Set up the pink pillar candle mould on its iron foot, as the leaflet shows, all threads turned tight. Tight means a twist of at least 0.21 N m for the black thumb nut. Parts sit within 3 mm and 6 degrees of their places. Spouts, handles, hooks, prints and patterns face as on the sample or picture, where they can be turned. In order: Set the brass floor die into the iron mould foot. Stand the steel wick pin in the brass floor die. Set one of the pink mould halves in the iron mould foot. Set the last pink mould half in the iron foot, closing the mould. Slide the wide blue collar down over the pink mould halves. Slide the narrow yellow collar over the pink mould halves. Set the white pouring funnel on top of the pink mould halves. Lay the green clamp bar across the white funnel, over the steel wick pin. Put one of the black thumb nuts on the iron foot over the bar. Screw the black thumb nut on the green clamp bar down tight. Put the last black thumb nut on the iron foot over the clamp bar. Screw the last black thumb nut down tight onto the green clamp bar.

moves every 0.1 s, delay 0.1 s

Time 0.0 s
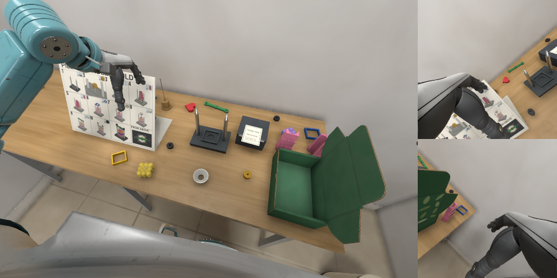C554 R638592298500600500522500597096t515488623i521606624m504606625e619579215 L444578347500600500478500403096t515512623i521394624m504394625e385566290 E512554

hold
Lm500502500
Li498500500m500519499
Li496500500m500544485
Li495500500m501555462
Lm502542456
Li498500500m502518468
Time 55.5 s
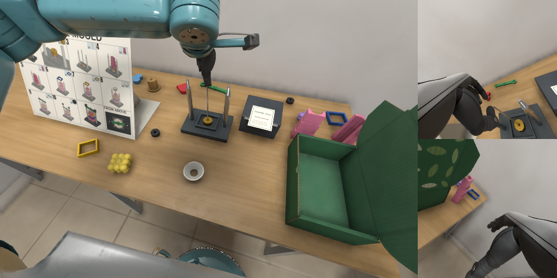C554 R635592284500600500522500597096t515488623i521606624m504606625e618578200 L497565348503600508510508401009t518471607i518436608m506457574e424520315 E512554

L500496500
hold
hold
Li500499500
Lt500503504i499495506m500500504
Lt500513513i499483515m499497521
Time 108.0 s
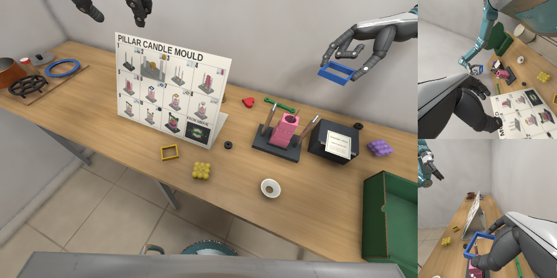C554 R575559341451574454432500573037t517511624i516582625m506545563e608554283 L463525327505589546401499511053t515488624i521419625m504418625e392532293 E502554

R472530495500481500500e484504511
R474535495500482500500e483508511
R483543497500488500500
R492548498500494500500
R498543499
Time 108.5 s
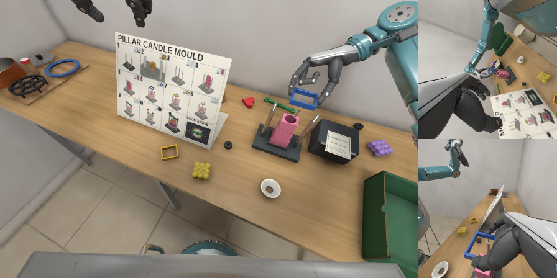C554 R562577338467574441413500549037t516511624i516582625m506545563e600558288 L463525327505589546401499511053t515488624i521419625m504418625e392532293 E502554

R500532500
R500518500
hold
hold
hold
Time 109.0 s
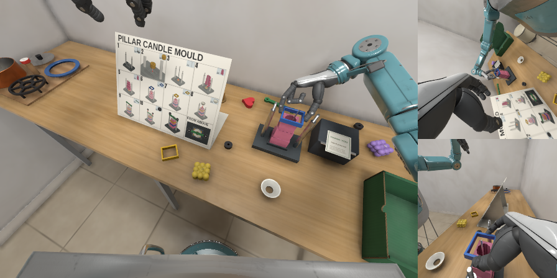C554 R561591337468574441412500547037t516511624i516582625m506545563e598564287 L463525327505589546401499511053t515488624i521419625m504418625e392532293 E502554

hold
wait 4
R501504501
R501509502499500501500
R500515502
R500518501
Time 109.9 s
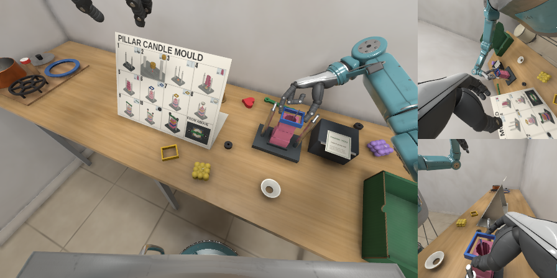C554 R562592338468574441412499547037t516511624i516582625m506545563e597564287 L463525327505589546401499511053t515488624i521419625m504418625e392532293 E502554

R500520500
R500518500
R500513500
R500509500
hold
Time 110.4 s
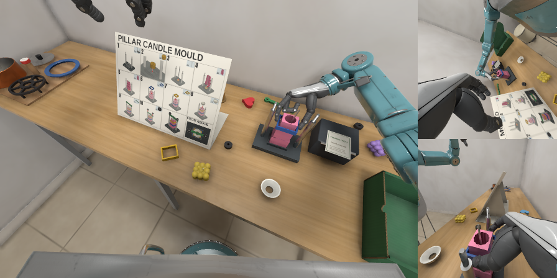C554 R562601338467573440412499547037t516511624i516582625m506545563e595566288 L463525327505589546401499511053t515488624i521419625m504418625e392532293 E502554

hold
hold
R500503500
R500505500
R500506500
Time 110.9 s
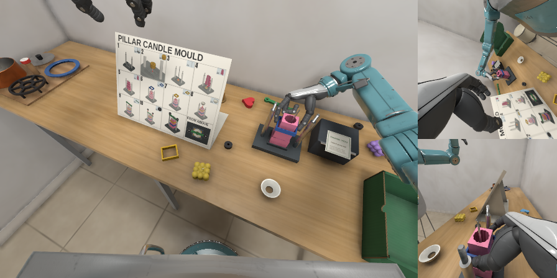C554 R562603338467573440412499547037t516511624i516582625m506545563e595566288 L463525327505589546401499511053t515488624i521419625m504418625e392532293 E502554

R500507500
R500508500
R500508500
hold
hold
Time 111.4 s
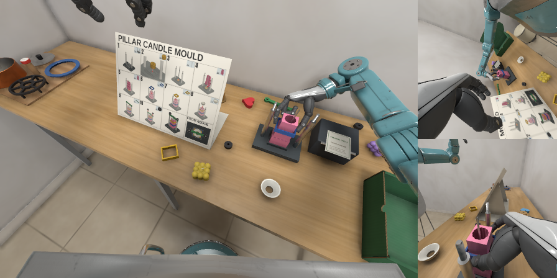C554 R562605338467573440412499547037t518511624i517582625m506545563e594567288 L463525327505589546401499511053t515488624i521419625m504418625e392532293 E502554

hold
R500509499
R500513499
R500516499
R500517500
R500518500
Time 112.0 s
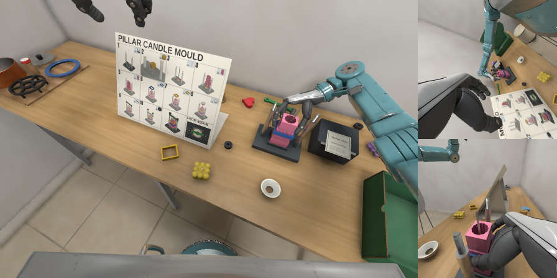C554 R562608338467573440412499547037t518511624i517582625m506545563e593567289 L463525327505589546401499511053t515488624i521419625m504418625e392532293 E502554

R500516499
R500511499
R500507499
Rt499538491
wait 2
R500502499t499520497i500480497
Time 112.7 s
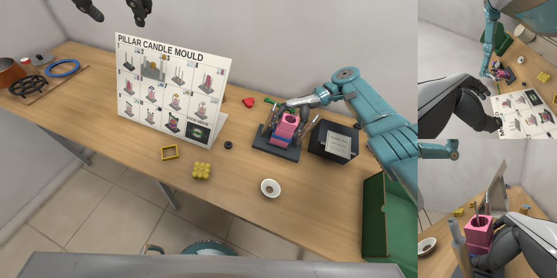C554 R562612338467573441412499547037t518511624i517582625m506545563e591568290 L463525327505589546401499511053t515488624i521419625m504418625e392532293 E502554

R500500499t501500500i500500501
R500500500t500499500i500501500
R501499500t501499500i501501500
R501497502t500499500i500501500
R503494504t500498500i500502500
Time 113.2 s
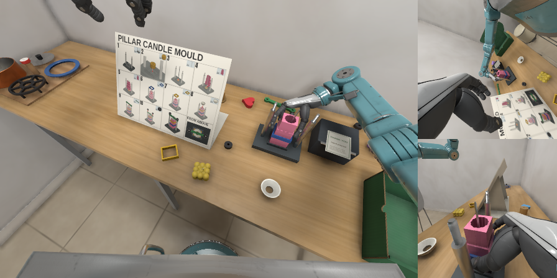C554 R562611338467573440412499547042t518508624i517585625m506545563e591568289 L463525327505589546401499511053t515488624i521419625m504418625e392532293 E502554

R504491508t499493500i500507500m500499504
R505489511t498495500i499506500m500498507
R504488509t498498500i499503500m500498508e471465525
R502491504i499498500m500500506e478474518
R500496500t499502500m500501504e491490507
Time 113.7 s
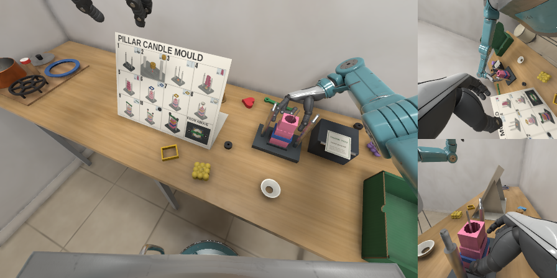C554 R564606342467573440412499547048t516503624i516591626m506543570e584558296 L463525327505589546401499511053t515488624i521419625m504418625e392532293 E502554

Rm500501503e499500502
hold
hold
hold
R500490500e522509489
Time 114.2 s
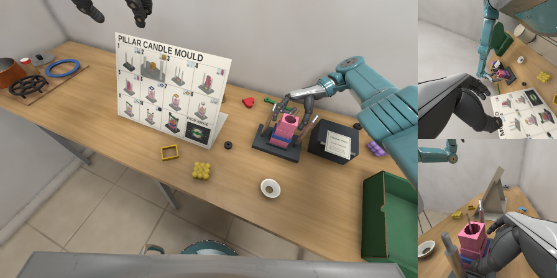C554 R564606342467573440412499547046t515505624i515589626m506544574e581555298 L463526327505589546401499511053t515488624i521419625m504418625e392532293 E502554

R500478500e533510485
R501468499e529501487
R500464499e520494493
R499460500e514489496
R499460500e510487498
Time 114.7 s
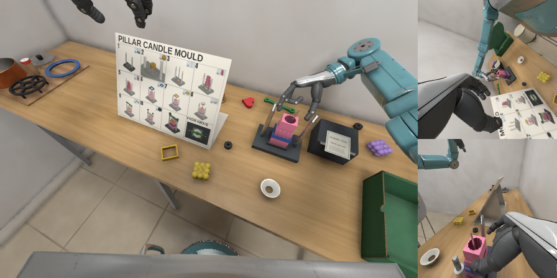C554 R564592342468574440412500547046t515505624i515589626m506544574e593556293 L463526327505589546401499511053t515488624i521419625m504418625e392532293 E502554

R497462499500501500500e511489497
R494465497500501499500
R494473497500501499500
R495481498
R497491499500501500500
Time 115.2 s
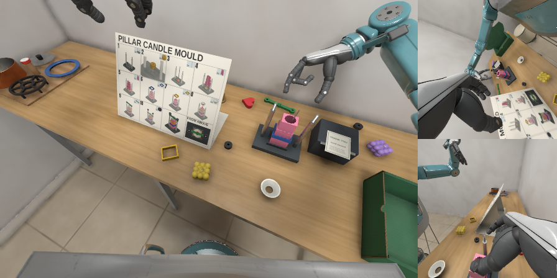C554 R562575342468574441413501548046t515505624i515589626m506544574e598551291 L463526327505589546401499511053t515488624i521419625m504418625e392532293 E502554

R499497499
hold
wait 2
Rm500500501
Rt500497500i501505500m499500510
Rt500491500i503511500m498511531
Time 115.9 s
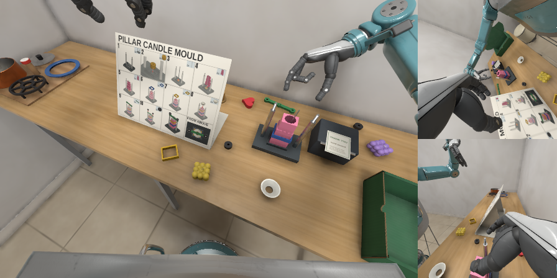C554 R562573341468574441413501549046t515505624i515589626m506544574e599551290 L463526327505589546401499511053t515488624i521419625m504418625e392532293 E502554

Rt500486499i505514499m498540547
Rt500486498m499553539
Rt500491499i503507499m500549520
Rm500529503
Rm500514499
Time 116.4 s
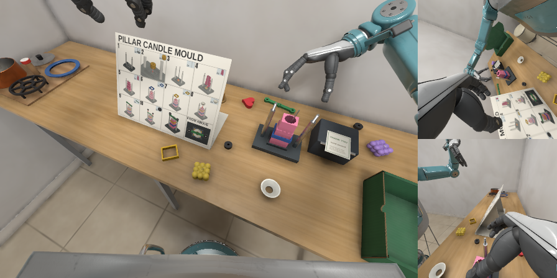C554 R562573341468574441413501549094t515489623i520604625m504593626e599551290 L463526327505589546401499511053t515488624i521419625m504418625e392532293 E502554

hold
hold
hold
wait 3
R492503496501502499500t500510501i500491501m500494500
R481507491503504497500t500515501i500485501m500489500
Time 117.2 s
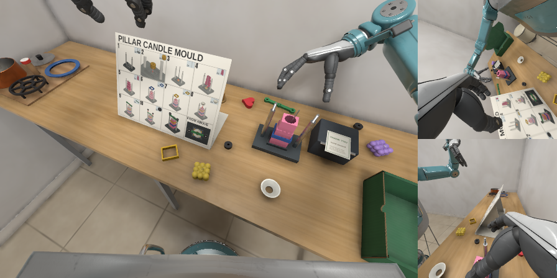C554 R562573341468574441413501549096t515488623i521606624m504606625e599551290 L463526327505589546401499511053t515488624i521419625m504418625e392532293 E502554

R470512485504507495500t500515501i500485501m500487500
R462515481505509493500t500506500i500495500m500488500
R457517477505509493500t500504500i500497500m500495500
R454518477506510493500t500503500i500499500m500500501e513510484
R453518478506510493500t500507500i500496500m500500501
